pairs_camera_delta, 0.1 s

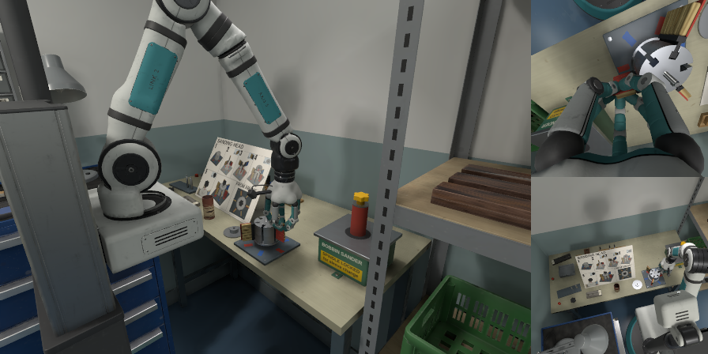R 52 147 859, -1 94 34, 54 -28 79, 10, tips 0 -11 146, 14 -7 144, 8 14 145, -6 10 145, -13 -4 144. Base. Camera 526, -2 -94 -33

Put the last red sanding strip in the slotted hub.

position x=+0 y=+16 z=+6 rotation rx=+0.1 ry=+0.1 rz=-0.1 grip=-10 thumb thumb_x=-3 thumb_y=+16 thumb_z=-10 index index_x=-4 index_y=+14 index_z=-4 middle middle_x=+3 middle_y=-16 middle_z=-6 ring ring_x=+3 ring_y=-23 ring_z=-15 little little_x=+17 little_y=+3 little_z=-11 | base forward=+0 left=+0 turn_left=+0.0
